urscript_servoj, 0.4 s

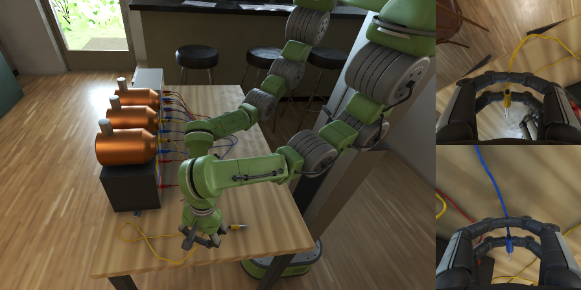R joints -40 22 28 51 138 122 52, 492 144 30, 3 3 -100, -58 82 0, 0, tips 18 -7 129, 18 4 129, -18 12 129, -18 -10 129. L joints 20 -13 79 39 129 137 -100, 487 337 93, -2 -3 -100, 87 -49 0, 0, tips 18 6 130, 18 -5 130, -18 -13 128, -18 10 128. Torso joints 708. Base. Camera 519 620 672, -14 -74 -66, -99 13 6
servoj([-0.6924, 0.3865, 0.4940, 0.8831, 2.4046, 2.1352, 0.9124]) # right
rq_move(255) # right
set_thumb([0.018, -0.007, 0.129]) # right
set_index([0.018, 0.004, 0.129]) # right
set_middle([-0.018, 0.012, 0.129]) # right
set_ring([-0.018, -0.010, 0.129]) # right
servoj([0.3413, -0.2237, 1.3863, 0.6884, 2.2539, 2.3997, -1.7518]) # left
rq_move(255) # left
set_thumb([0.018, 0.006, 0.130]) # left
set_index([0.018, -0.005, 0.130]) # left
set_middle([-0.018, -0.013, 0.128]) # left
set_ring([-0.018, 0.010, 0.128]) # left
set_torso([0.708])
set_base([0.000, 0.000, 0.0000])

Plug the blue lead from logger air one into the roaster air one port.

servoj([-0.6547, 0.3567, 0.5754, 0.9405, 2.2591, 2.3410, 1.1814]) # right
set_thumb([0.018, 0.012, 0.114]) # right
set_index([0.018, -0.025, 0.103]) # right
set_middle([-0.018, -0.017, 0.107]) # right
set_ring([-0.018, 0.018, 0.105]) # right
set_thumb([0.018, -0.013, 0.113]) # left
set_index([0.018, 0.025, 0.103]) # left
set_middle([-0.018, 0.016, 0.107]) # left
set_ring([-0.018, -0.019, 0.105]) # left
